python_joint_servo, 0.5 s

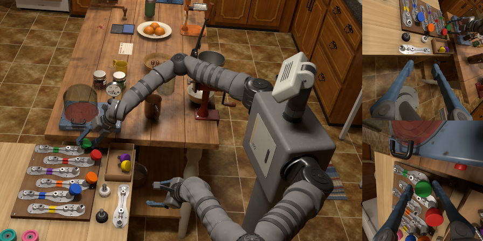R joints 88 51 -110 83 72 -56 -34, 713 -410 15, 56 -14 -81, -82 -20 -53, 56. L joints 103 42 -116 129 -141 41 78, 484 10 122, 40 -58 -70, -45 -80 40, 53. Camera 712 994 1346, -22 -73 -65, -97 21 9
right.servo_j([1.542, 0.895, -1.920, 1.444, 1.261, -0.969, -0.601])
right.gripper.move(0.056)
left.servo_j([1.798, 0.733, -2.021, 2.250, -2.467, 0.721, 1.362])
left.gripper.move(0.053)

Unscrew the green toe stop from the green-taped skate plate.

right.servo_j([1.469, 0.892, -1.788, 1.409, 1.328, -1.059, 0.615])
